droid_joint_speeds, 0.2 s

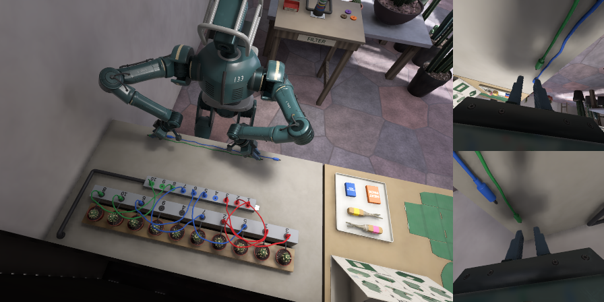R joints 109 45 -139 137 -107 97 6, 283 -328 876, 0 -65 -76, 100 -7 6, 22. L joints 102 23 -127 129 -94 97 17, 292 219 870, 3 64 -77, -100 -2 -6, 22. Torso joints 368. Base. Camera 897 107 1919, -49 -4 -87, -18 98 6

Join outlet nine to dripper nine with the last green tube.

[-0.32, 0.22, -0.21, 0.13, -0.48, 0.32, -0.09, 0.80, -0.17, -0.28, -0.11, -0.01, 0.08, 0.16, 0.07, 0.80, -0.001, 0.000, 0.000, 0.00]
